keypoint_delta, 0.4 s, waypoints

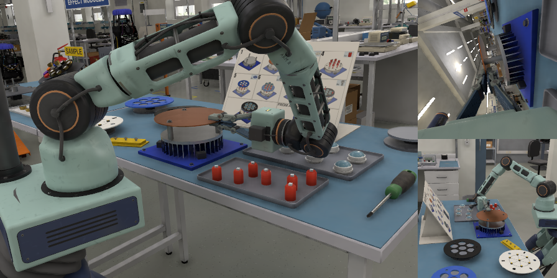R 5 272 1033, -80 -4 60, -3 100 2, 2. Base. Camera 371, -2 30 95, 100 6 0

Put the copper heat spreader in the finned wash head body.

R500505499499503500500494500
